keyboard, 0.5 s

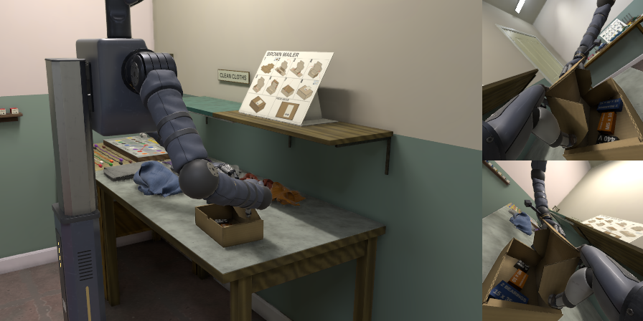R 17 522 1539, -3 77 64, -16 -63 76, 73, tips 15 2 124, 21 91 125, 4 90 125, -12 91 122, -27 89 109. L -57 522 1683, 50 77 -39, -53 63 57, 72, tips 14 -3 124, 22 -90 125, 4 -89 125, -13 -90 122, -27 -89 109. Base. Camera 651, 0 24 97, 100 0 0

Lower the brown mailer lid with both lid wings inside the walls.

R> a8 f13 s5 i3 q2 l2 x1 index 1 -1 1 L> a9 f12 s5 e2 l3 x2 thumb 1 -3 1 index -1 3 0 middle 1 1 0 ring 0 6 0 little 0 5 0
